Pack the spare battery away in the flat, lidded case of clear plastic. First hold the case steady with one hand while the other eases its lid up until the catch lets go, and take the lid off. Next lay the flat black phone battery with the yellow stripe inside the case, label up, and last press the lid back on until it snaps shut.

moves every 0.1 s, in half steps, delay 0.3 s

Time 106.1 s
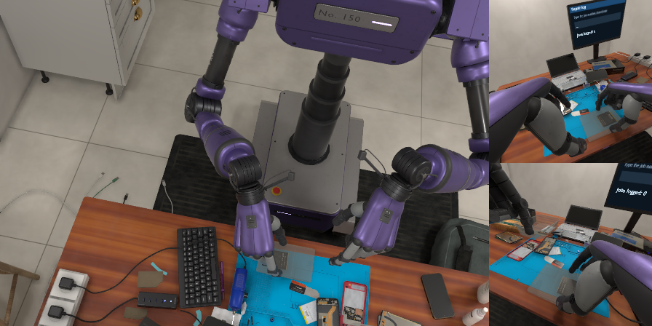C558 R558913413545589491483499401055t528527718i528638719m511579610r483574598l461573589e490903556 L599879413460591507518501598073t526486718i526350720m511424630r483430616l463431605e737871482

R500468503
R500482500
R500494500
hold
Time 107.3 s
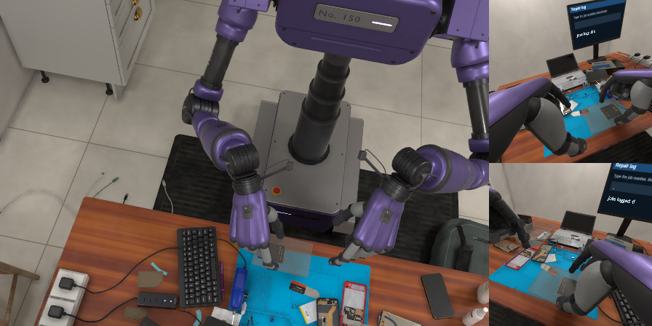C558 R551896414544589488477498403055t527527718i528638719m511579609r482575598l461574589e486898551 L599879413460591507518501598073t526486718i526350720m511424630r483430616l463431605e737870482

R403500522502530501500
R403502522502530501500
R403504522503530502500e478498521
R403502522503530502500e478496517
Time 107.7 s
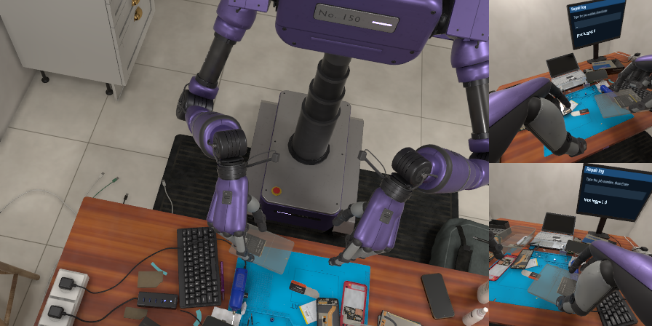C558 R531890417542588479457498410055t527527718i528638719m511579609r482575598l461574589e481900558 L599879413460591507518501598073t526486718i526350720m511424630r483430616l463431605e737870482

R403502522503530502500e484498513
R405504524503530502500e486498510
R403504522503532502500e488498506
R403502522503532502500e490496503
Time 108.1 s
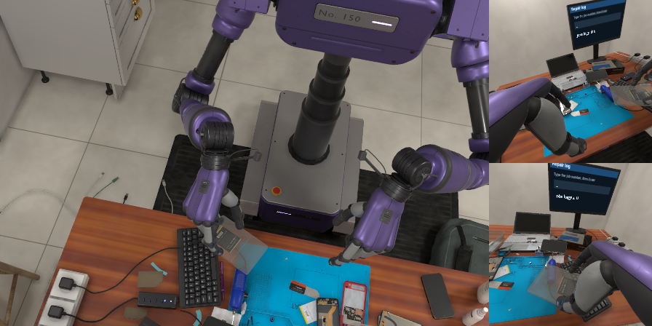C558 R509890421536588470438499422055t527527718i528638719m511579609r482575598l461574589e477901565 L599879413460591507518501598073t526486718i526350720m511424630r483430616l463431605e737870482

R405500521502530504500e490496500
R405500521502532504500e490494498
R405504521503532502500
R403502522503532502500
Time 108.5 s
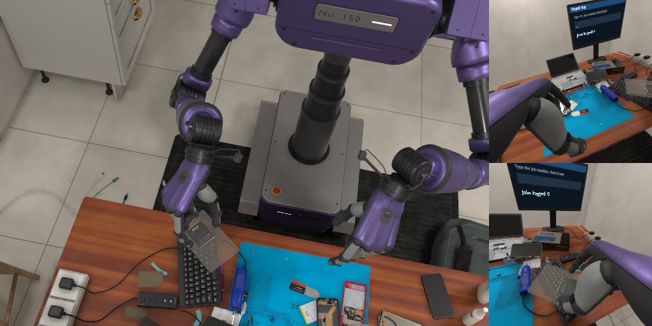C558 R488891425529588463422500438055t527527718i528638719m511579609r482575598l461574589e474902570 L599879413460591507518501598073t526486718i526350720m511424630r483430616l463431605e737870482

R403502522502532504500
R405500521500532503500e491490489
R405500521500532503500e489488485
R405500521502534504500e489488480
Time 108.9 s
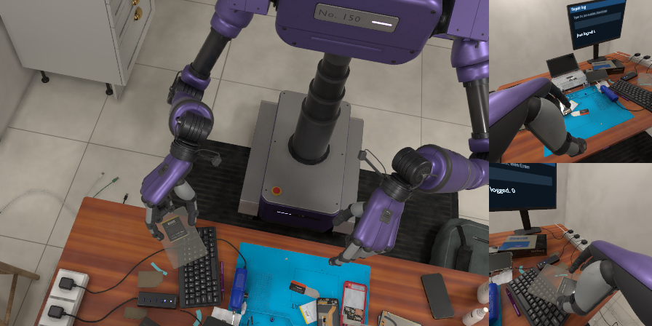C558 R467891428520588458409500458055t527527718i528638719m511579609r482575598l461574589e473902572 L599879413460591507518501598073t526486718i526350720m511424630r483430616l463431605e737870482

R405502521503534502500e492486477
R406500519500532503500e493486475
R405502521500532503500e491486474
R406508522502534504500e492486473
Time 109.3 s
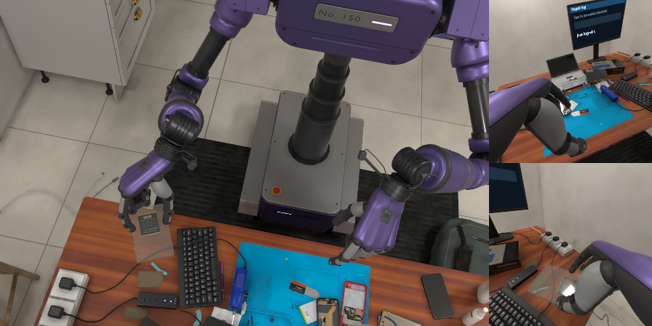C558 R446891432509589454402500480055t527527718i528638719m511579609r482575598l461574589e470900571 L599879413460591506518501598073t526486718i526350720m511424630r483430616l463431605e737870482

R410516520502534504500e496486475
R425542516500528503500e502496490
R441566515500520503500e507506505
R460570511500512503500e510510510
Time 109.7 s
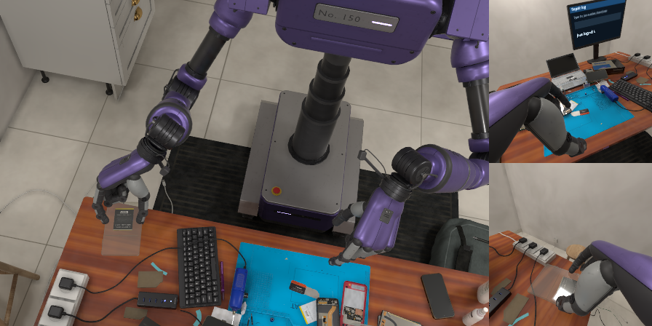C558 R425892435499589454400500503055t527527718i528638719m511579609r482575598l461574589e469898568 L599879413460591506518501598073t526486718i526350720m511424630r483430616l463431605e737870482

R477556508499508504500e511510508
R490538508499506504500e510506502
R493528507
R495522504
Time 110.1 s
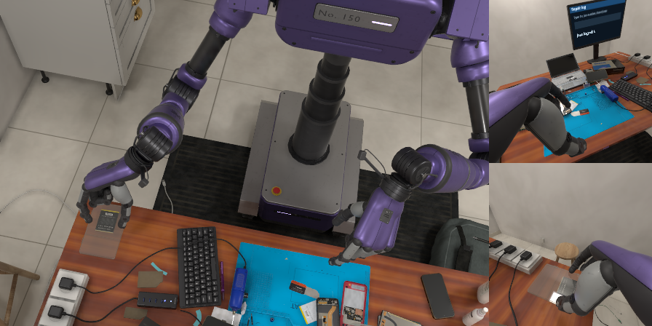C558 R413905437494589455401501515055t527527718i528638719m511579609r482575598l461574589e470900572 L599879413460591506518501598073t526486718i526350720m511424630r483430616l463431605e737870482

R500520503502502501500
R502516501
R500512503
R500508503
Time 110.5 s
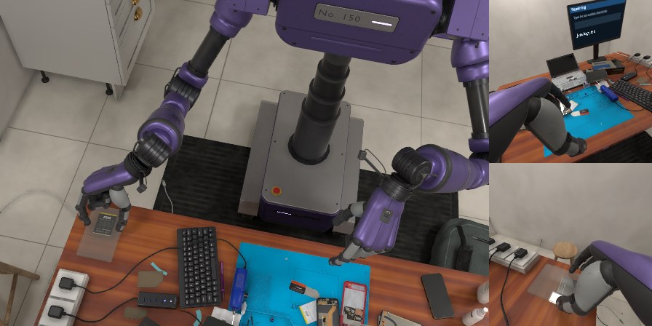C558 R411911438492589455401500517055t527527718i528638719m511579609r482575598l461574589e471902574 L599879413460591506518501598073t526486718i526350720m511424630r483430616l463431605e737870482

R500504503
R502502501
hold
hold
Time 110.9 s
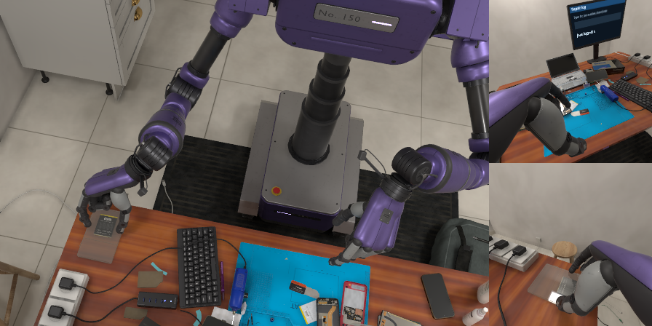C558 R411914438491589455402499518055t527527718i528638719m511579609r482575598l461574589e472902575 L599879413460591507518501598073t526486718i526350720m511424630r483430616l463431605e737870482

Rt502541491i503459491
Rt501529495i502471495m500499505r500499503l501499502
R500500503t500504500i500495500m500497512r500498507l502496508
Rt499487500i499511500m500499512r501494512l502494511
Rt499484500i499514500m500500511r500497513l501497511
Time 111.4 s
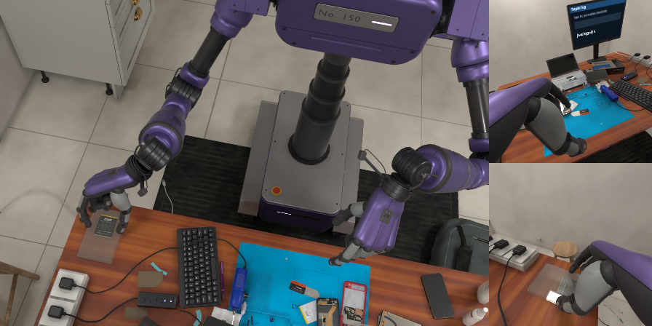C558 R411914438491589456402499518055t527527718i527638719m511579610r482575598l461574589e472902575 L599879413460591507518501598073t526486718i526350720m511424630r483430616l463431605e737870482

Rt499482500i499516500m500500510r500498509l501499507
Ri500506500r500500504l501500503
Rt500499500i500501500r500500503l501500502
Ri500498500
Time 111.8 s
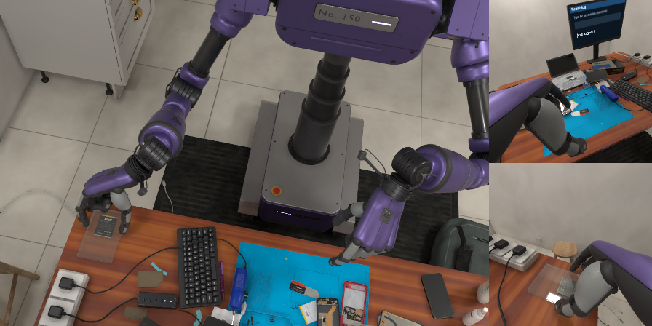C558 R411914438491589456402499518075t526513718i526651720m511577626r483570613l462568602e472902575 L599879413460591507518501598073t526486718i526350720m511424630r483430616l463431605e737870482

Rt500503500
R502496501i500499500
R502476501
R502454504
R507432515e482480470
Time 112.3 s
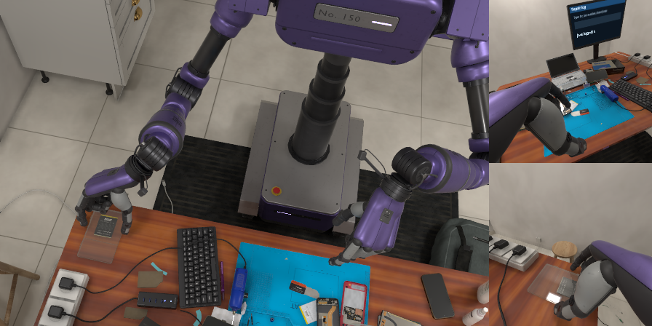C558 R411914438491589456402499518076t526512718i526651720m511576630r483570616l463568604e472902575 L599879413460591507518501598073t526486718i526350720m511424630r483430616l463431605e737870482

R513424524504498498500e476476471
R519422533506494499500
R521424539508492499500
R524428542510494497500
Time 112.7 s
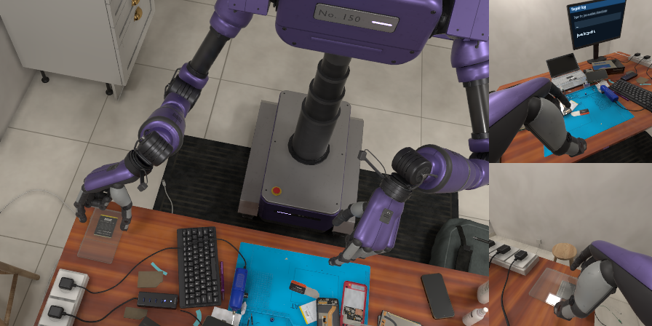C558 R412903440491589455402499518076t526512718i526651720m511576630r483570616l463568604e469900572 L599879413460591507518501598073t526486718i526350720m511424630r483430616l463431605e737870482

R523430541510494497500e476472471
R519440535507494497500e475472473
R513454526507496497500e484478474
R509472519505496496500e500488468
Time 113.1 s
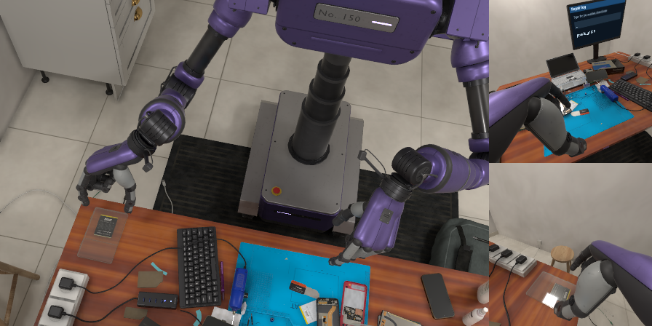C558 R417886448493591459401498514076t526512718i526651720m511576630r483570616l463568604e464896570 L599879413460591507518501598073t526486718i526350720m511424630r483430616l463431605e737870482

R506480512e513494468
R504490508e514498473
R502496504503500500500
hold
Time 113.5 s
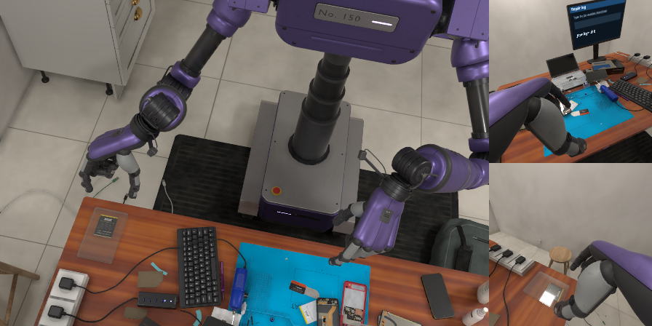C558 R420877453495592461401499511076t526512718i526651720m511576630r483570616l463568604e463894567 L599879413460591507518501598073t526486718i526350720m511424630r483430616l463431605e737870482

R499502502
hold
hold
hold
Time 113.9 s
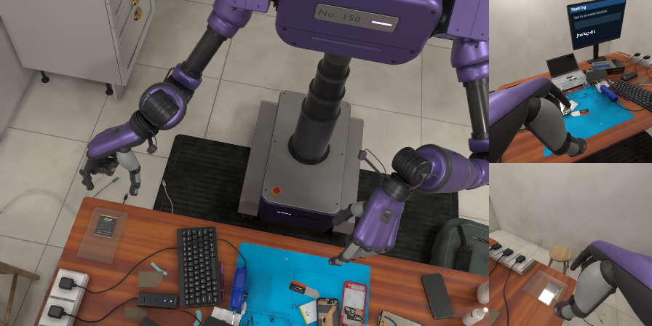C558 R420876454495593463401499510076t526512718i526651720m511576630r483570616l463568604e464894565 L599879413460591506518501598073t526486718i526350720m511424630r483430616l463431605e737870482

hold
hold
hold
hold
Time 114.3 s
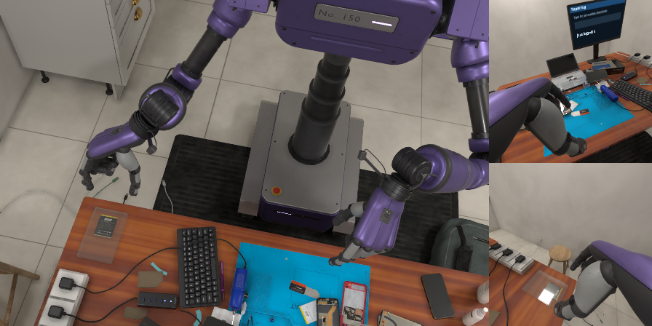C558 R420876454495593463401499510076t526512718i526651720m511576630r483570616l463568604e464894565 L599879413460591506518501598073t526486718i526350720m511424630r483430616l463431605e737870482

hold
hold
hold
hold
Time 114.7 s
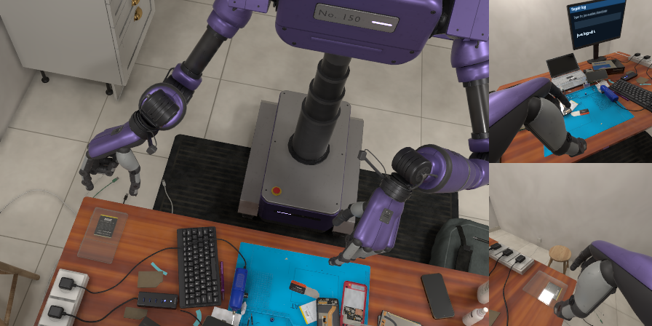C558 R420876454495593463401499510076t526512718i526651720m511576630r483570616l463568604e464894565 L599879413460591507518501598073t526486718i526350720m511424630r483430616l463431605e737870482

done
